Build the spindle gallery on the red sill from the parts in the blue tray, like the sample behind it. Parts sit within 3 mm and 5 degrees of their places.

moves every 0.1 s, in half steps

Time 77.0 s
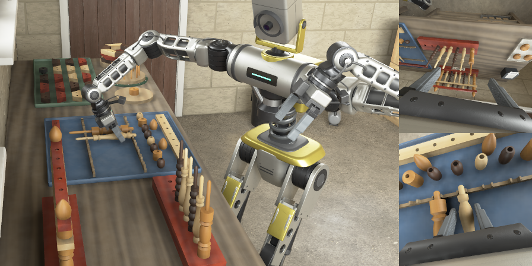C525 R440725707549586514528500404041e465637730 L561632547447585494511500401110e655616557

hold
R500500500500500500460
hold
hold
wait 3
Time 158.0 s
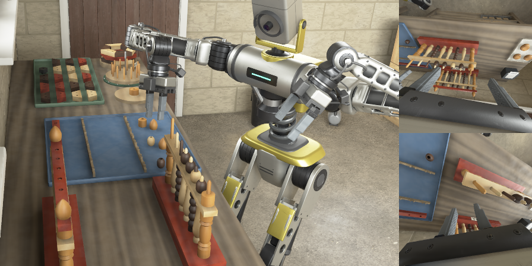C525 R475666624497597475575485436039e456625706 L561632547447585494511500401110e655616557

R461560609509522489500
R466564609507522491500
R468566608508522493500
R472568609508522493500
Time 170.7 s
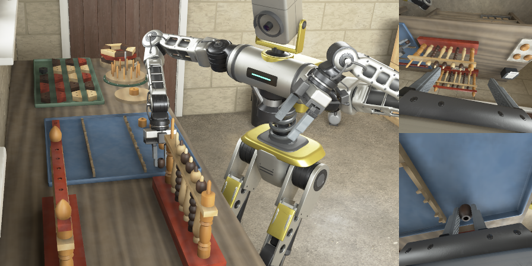C525 R481725658507596475596500528026e469638735 L561632547447585494511500401110e655616557

R497448497
R481430477501506497500
R465422453501512496500
R451424430502518493500
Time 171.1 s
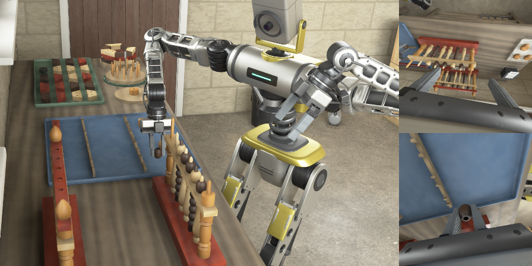C525 R477712653507596475597499523026e469635735 L561632547447585494511500401110e655616557

R445430420502522493500e458498440
R451428413500524494500e457490430
R464422413499528498500
R486416416500530500500
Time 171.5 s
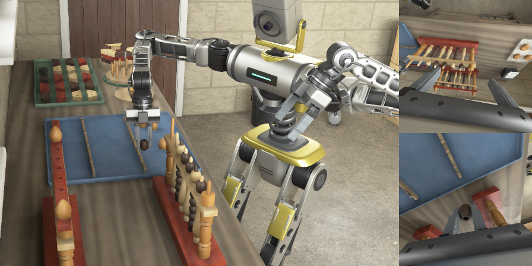C525 R467696636507596474600495506026e461634721 L561632547447585494511500401110e655616557

R505412418499530503500
R528414423499532503500
R549418428501532502500
R566424435501530504500e484458406
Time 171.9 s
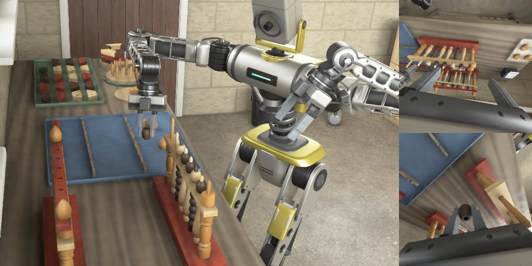C525 R472678619499596474598496483026e455629703 L561632547447585494511500401110e655616557

R577430442501528504500
R582440450501526504500
R579452460501522502500
R560476471499516503500
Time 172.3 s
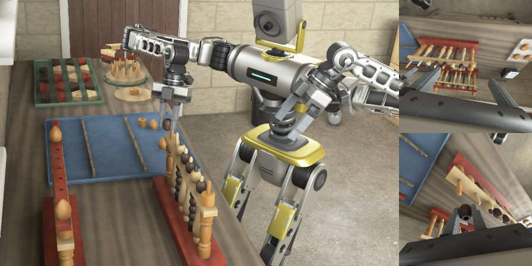C525 R489665608491597476594500465026e455620682 L561632547447585494511500401110e655616557

R540496480501512502500
R519504489500506500500
R507502496
hold
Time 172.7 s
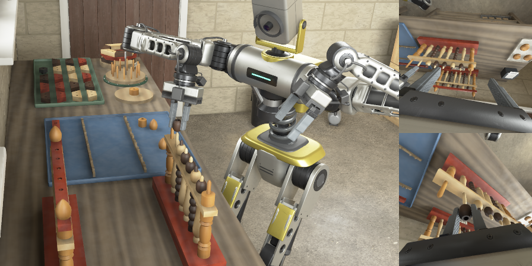C525 R494664605489596476592500460026e456618676 L561632547447585494511500401110e655616557

hold
hold
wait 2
R500508500
R501518502
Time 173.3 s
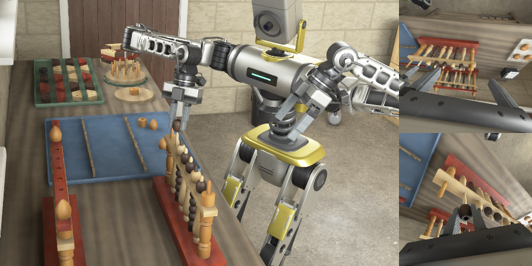C525 R494665605489596476592500460026e456618676 L561632547447585494511500401110e655616557

R501528502
R501534502
R500544500e499512498
R500550500
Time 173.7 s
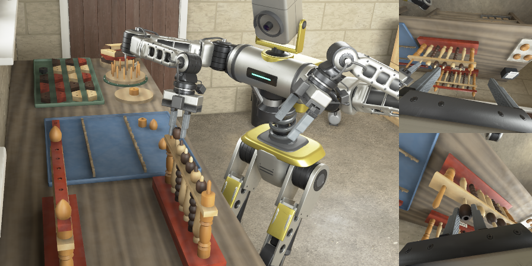C525 R494672606489596476592500460026e456621676 L561632547447585494511500401110e655616557

R500540500
R500526500
R500510500
hold
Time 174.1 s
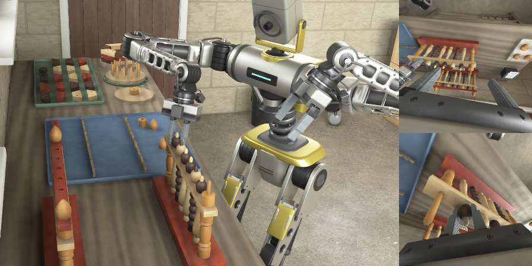C525 R494678606489596476592500460026e455624675 L561632547447585494511500401110e655616557

hold
R500502500500500500512
hold
hold
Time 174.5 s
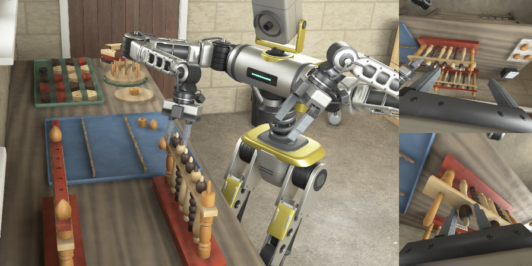C525 R495678606489596476592500460038e455624676 L561632547447585494511500401110e655616557

hold
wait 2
R502478506
R502456512500502500500
R493444522500506500500
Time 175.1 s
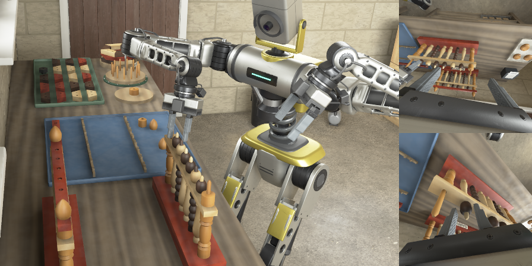C525 R495672607489596476591500459038e456622676 L561632547447585494511500401110e655616557

R477442531501514497500
R454436545499522498500
R433434557499530498500
R421436572499538496500
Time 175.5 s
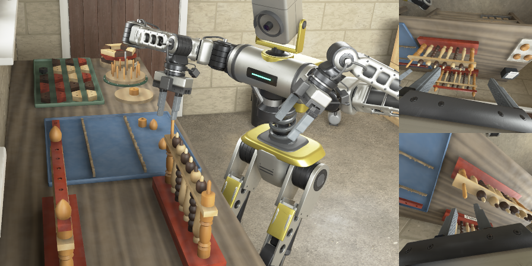C525 R484659618486596477582498443038e455618689 L561632547447585494511500401110e655616557

R415444584499542496500
R418466598501544497500e516506613
R421488610501544497500
R432512616502540499500
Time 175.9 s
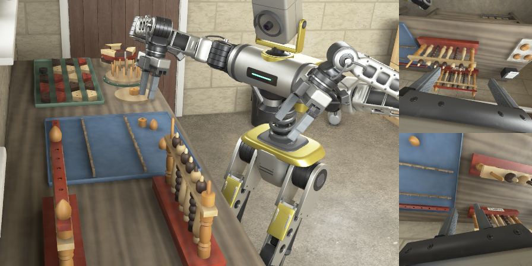C525 R467653639482597482560496420038e458620713 L561632547447585494511500401110e655616557

R440532620504538499503
R451544621504536499500
R458550623502536499503
R466556622503536501500
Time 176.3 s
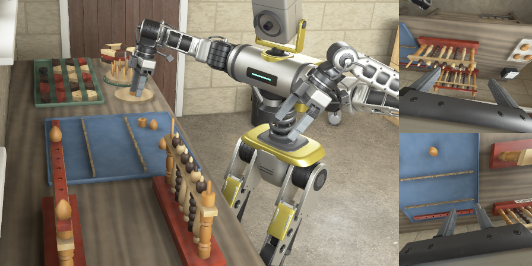C525 R456662665479597488537497407042e471629738 L561632547447585494511500401110e655616557

R474562621504536501500e595542592
R482566618504534499500e602536581
R488568618502534499500e611536572
R492570619503534501500
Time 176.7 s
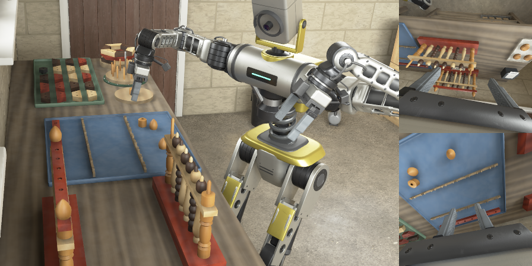C525 R453677691477597495512498401042e493637755 L561633547447585494511500401110e655616557

R496572618503534501500
R500574616503534501500
R502574616503534501500e603514524
R506574614501534502500e596514514
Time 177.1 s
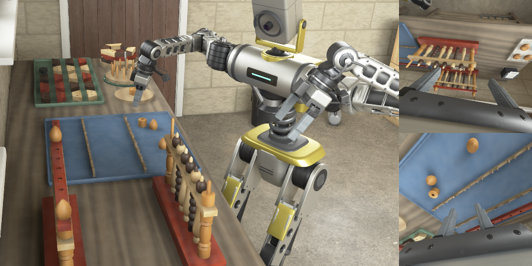C525 R453692716476597502487499401042e516640763 L561632547447585494511500401110e655616557

R509576613501534502500e585510507
R513578612503534503500e567484504
R512576604503532503500e537452504
R508566580501524502500e512444504
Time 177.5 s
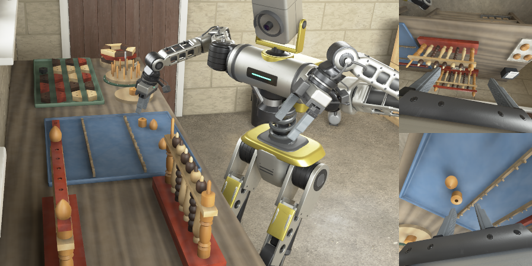C525 R455709738476597509464500407042e530637764 L561632547447585494511500401110e655616557

R505552551500516500500e488458502
R502530525500508500500e490476501
hold
hold
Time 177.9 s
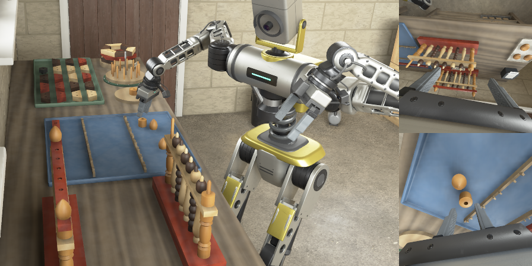C525 R456714743477597510460500409042e529631765 L561632547447585494511500401110e655616557

hold
hold
R499518496e483494500
R498536494501500502500e468488498
R499546498e463488498
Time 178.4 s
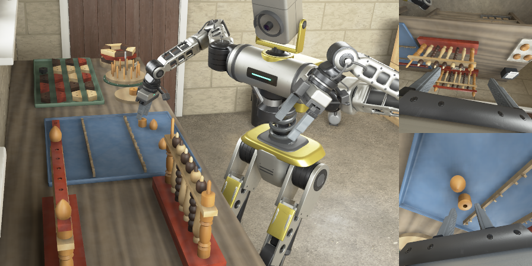C525 R456718742476597510460500409042e526630765 L561632547447585494511500401110e655616557

R500544500e465492497
R500534500e472496497
R500520500
R500508500
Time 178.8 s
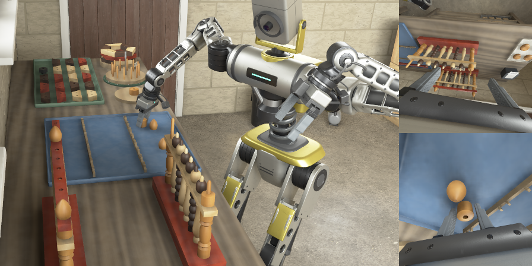C525 R456725742476596511460500409042e520629764 L561632547447585494511500401110e655616557

hold
hold
R500500500500500500460
R500500500500500500460
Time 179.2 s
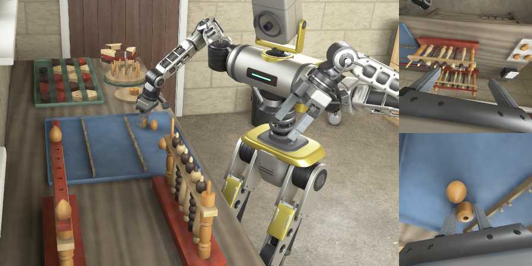C525 R456725742476596511460500409033e520629764 L561632547447585494511500401110e655616557

R500500500500500500462
hold
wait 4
R500474500
R500448494500498500500
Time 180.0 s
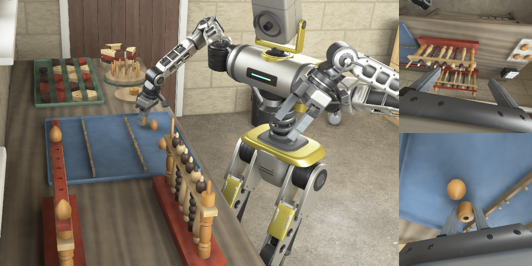C525 R455722742476596510460500408033e521628764 L561632547447585494511500401110e655616557

R493430462500488500500
R483426426500476500500e489482498
R474432395502468499500e463496496
R472442381500462500500e439504489
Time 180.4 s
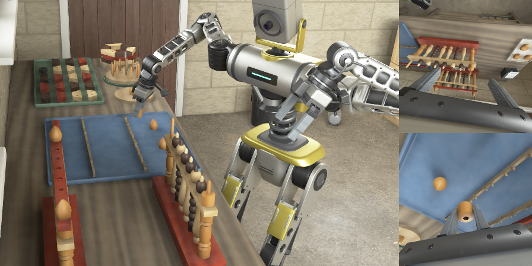C525 R452707725474596506477500403033e518624764 L561633547447585494511500401110e655616557

R475448373499460498500e428508487
R479446372500458500500e421514481
R487446371500456500500
R496446372498456501500
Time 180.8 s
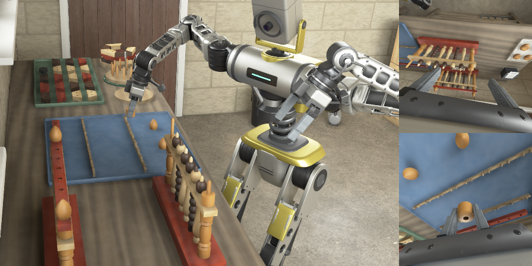C525 R448694695474596497513500401033e498627758 L561632547447585494511500401110e655616557

R504444372498456501500
R513444373500456500500
R525442375500456500500
R536442378500456500500
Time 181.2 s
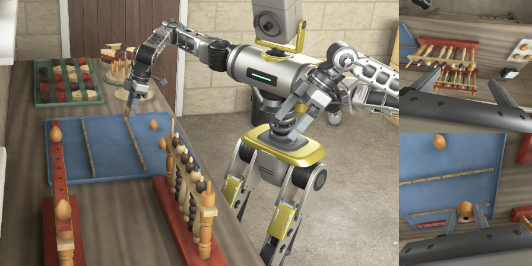C525 R452683671476596490540500408033e483630749 L561632547447585494511500401110e655616557

R549442384500456500500
R558444387500456500500
R566446391497456499500e426496401 Le500500500
R574446394497456499500
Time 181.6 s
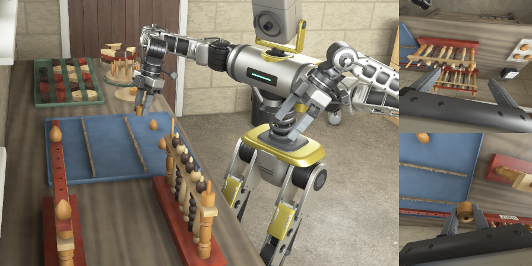C525 R465671647480596482567500426033e465631730 L561632547447585494511500401110e655616557

R580446400500458500500
R585448403500458500500
R587450409500460500500
R582458419499464498500
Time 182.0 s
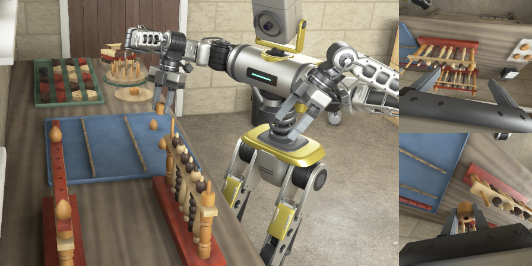C525 R483660627486596478586501449033e455626703 L561632547447585494511500401110e655616557

R561476439499474498500
R539496459499482498500e499488448
R521504480
R508502493498496501500
